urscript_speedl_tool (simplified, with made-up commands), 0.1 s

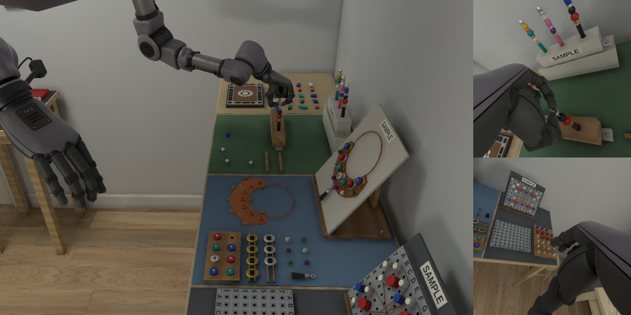R -275 403 551, 0 100 0, 87 0 -49, 96, tips 15 -12 123, 26 105 124, 5 106 125, -16 106 122, -40 102 103. L 137 642 1278, 3 100 1, -86 3 -51, 2, tips 15 -33 109, 22 -56 110, 5 -44 66, -12 -41 59, -27 -39 54. Base. Camera 777, -1 55 83, 100 1 0

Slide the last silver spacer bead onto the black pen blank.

right: speedl(in_tool([0.000, 0.000, 0.000, 0.00, 0.00, 0.00]), a=5)
right: rq_move(0)
right: set_thumb([0.000, 0.000, 0.000])
right: set_index([0.000, 0.000, 0.000])
right: set_middle([0.000, 0.000, 0.000])
right: set_ring([0.000, 0.000, 0.000])
right: set_little([0.000, 0.000, 0.000])
left: speedl(in_tool([0.001, 0.001, 0.037, 0.00, 0.00, 0.00]), a=5)
left: rq_move(255)
left: set_thumb([0.000, 0.000, 0.000])
left: set_index([0.000, 0.000, 0.000])
left: set_middle([0.000, 0.000, 0.000])
left: set_ring([0.000, 0.000, 0.000])
left: set_little([0.000, 0.000, 0.000])
set_base([0.000, 0.000, 0.00])
